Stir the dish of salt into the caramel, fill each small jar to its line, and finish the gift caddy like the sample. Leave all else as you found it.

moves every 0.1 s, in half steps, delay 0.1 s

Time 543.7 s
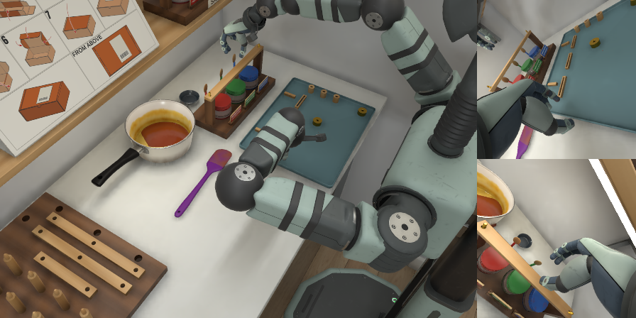C549 R504689520501600501414500552034t512516605i520562606m506562605r492534555e585624469 L540725458511599504528501404025t513487604i513435605m505463563r492466556e508661374

L496498484495518516500e500494496
hold
L501498497499502503500
hold
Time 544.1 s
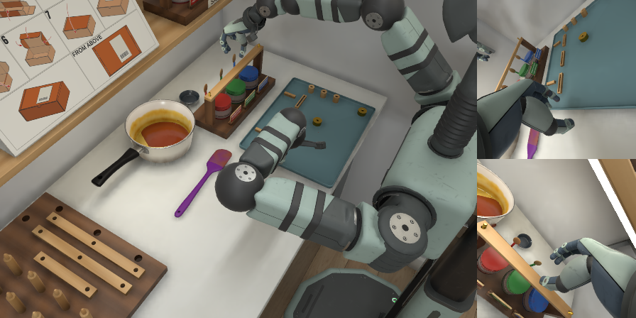C549 R504689520501600501414500552034t512516605i520562606m506562605r492534555e585624469 L538725454500600500515500401025t513487604i513435605m505463563r492466556e508660373

hold
hold
hold
L504498500
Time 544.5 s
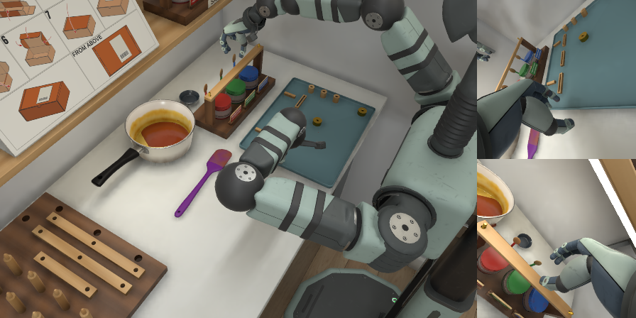C549 R504689520501600501414500552034t512516605i520562606m506562605r492534555e585624469 L538725454500600500515500401025t513487604i513435605m505463563r492466556e508659373

hold
hold
hold
B500496497
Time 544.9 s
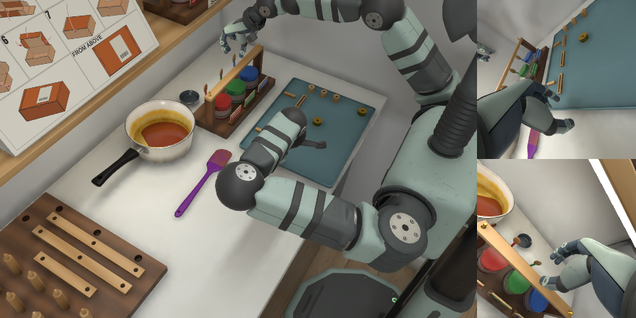C549 R504689520501600501414500552034t512516605i520562606m506562605r492534555e585624469 L539725454500600500515500401025t513487604i513435605m505463563r492466556e509659373

B501486490
L505500502 B503471480
B504457470
B504448464
